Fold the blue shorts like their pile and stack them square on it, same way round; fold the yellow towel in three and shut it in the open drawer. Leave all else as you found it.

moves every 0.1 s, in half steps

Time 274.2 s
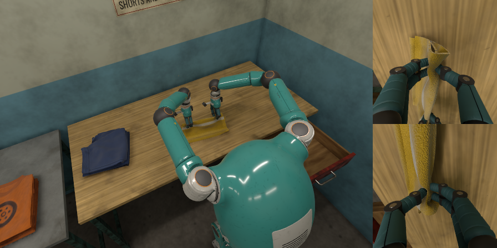C547 R527745492503600494468507594004t500476644i512497644m488498645e592665470 L483745476502600493468507594006t500507644i512484646m488483646e461663412

R512460471505498503500 L514460467507496502500
R512464474505498503500 L513464470507496502500
R510466475504498502500 L515466471506498500500
R509470477504498502500 L512470474504498502500
R507474481504498502500 L509476479504498502500
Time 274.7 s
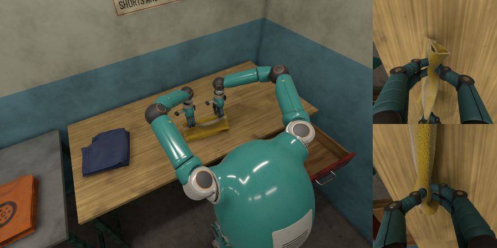C547 R530735484500600500466500594004t500476644i512497644m488498646e600657469 L486735467500600500465500594006t500507644i512484646m488484645e455651405

R505486490 L505488488
R503496497
Rt500521492
hold
L500500500
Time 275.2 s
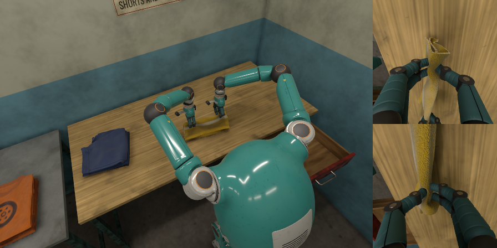C547 R530733483500600500466500594004t500476644i512497644m488498646e601656469 L487734466500600500465500594006t500507644i512484646m488484645e455649404

hold
hold
hold
hold
hold
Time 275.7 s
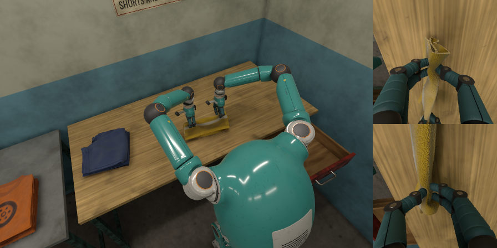C547 R530733483500600500466500594004t500476644i512497644m488498646e601656469 L487733466500600500465500594006t500507644i512484646m488484645e455649404

hold
hold
hold
hold
hold
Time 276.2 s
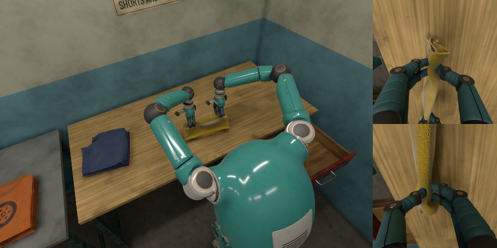C547 R530733483500600500466500594004t500476644i512497644m488498646e601656469 L487734466500600500465500594006t500507644i512484646m488484645e455649404

hold
hold
hold
hold
R504488499500496500500e502486496 L506488495500498500500
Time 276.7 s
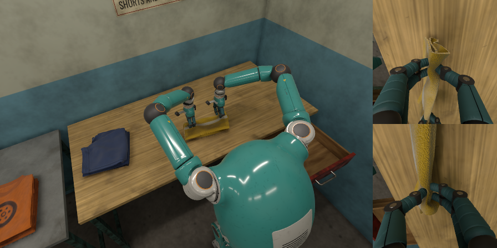C547 R530733483500600500465500594004t500476644i512497644m488498646e601656469 L487734466500600500465500594006t500507644i512484646m488484645e455649404

R507476496500494500500 L512474489500494500500
R512464495500492500500 L519462486500492500500
R516462494499490498500 L522460483500492500500
R519462494499490498500 L527462482500492500500
R526468493500492500500 L532468482499494498500
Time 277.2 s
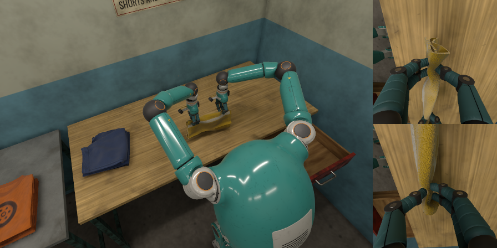C547 R535724482500600500458500591004t500476644i512497644m488498646e605651467 L493724462500600500458500591006t500507644i512484646m488484646e456643401

R533478492 L538478483499496498500
R537484491m500484491 L544486483
R536490493499500498500 L542490484e523478499
R529492493 L534492487e517482498
R517496496 L518496493
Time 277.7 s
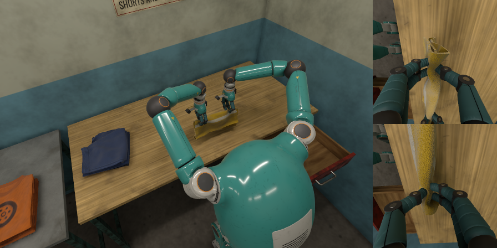C547 R543720480500600500457500590004t500476644i512497644m488498646e614649465 L503720458500600500457500590006t500507644i512484646m488484646e460638401

hold
hold
hold
hold
hold
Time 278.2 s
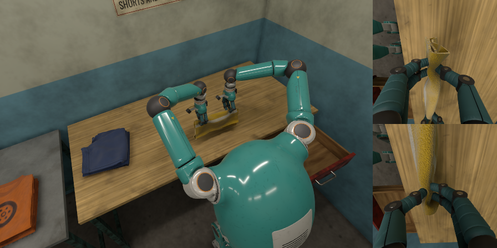C547 R544720480501600500457500590004t500476644i512497644m488498646e615649465 L503720458500600500457501590006t500507644i512484646m488484646e460638401

hold
L500500500
hold
hold
B493500500
